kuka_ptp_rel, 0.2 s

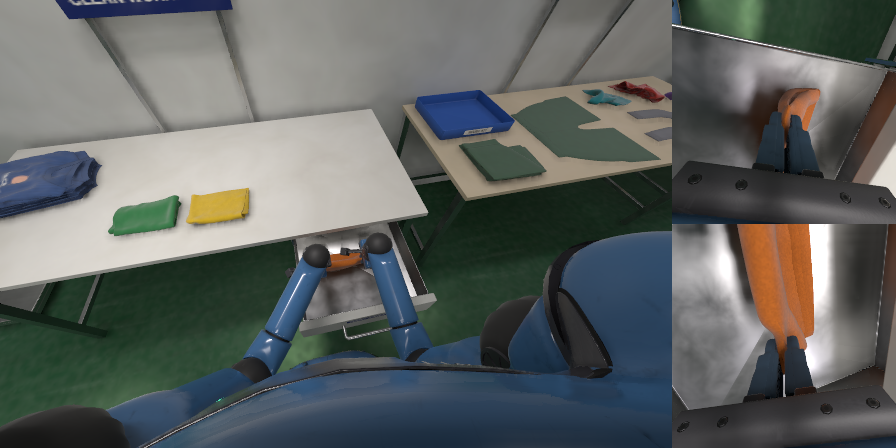R joints -2 -5 106 0 -84 92, 472 -203 795, 30 0 -95, 95 0 30, 10. L joints -37 8 92 -11 -86 -54, 471 -24 795, 30 0 -95, 95 0 30, 9. Torso joints 681. Base. Head -12 55. Camera 101 -15 1597, 56 -12 -82, -21 -98 0

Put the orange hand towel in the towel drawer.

R: PTP_REL {A1 -0.42, A2 -3.01, A3 -0.41, A4 -0.58, A5 3.18, A6 0.36}
R: GRIP(5.6)
L: PTP_REL {A1 -1.67, A2 -2.49, A3 -0.35, A4 -0.46, A5 2.49, A6 2.17}
L: GRIP(4.8)
